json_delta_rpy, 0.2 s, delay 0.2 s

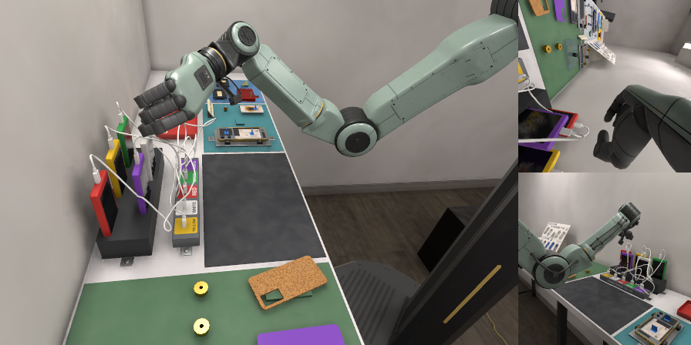R 548 573 251, 52 71 -47, -75 65 16, 9, tips 22 36 129, 23 76 131, 8 53 90, -13 48 80. Base. Camera 108 832 532, 44 -66 -61, -79 -61 9

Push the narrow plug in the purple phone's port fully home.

{"arm": {"position": {"x": -38.4, "y": -12.9, "z": 1.4}, "rotation": {"roll": 0.1, "pitch": 0.0, "yaw": -6.2}}}
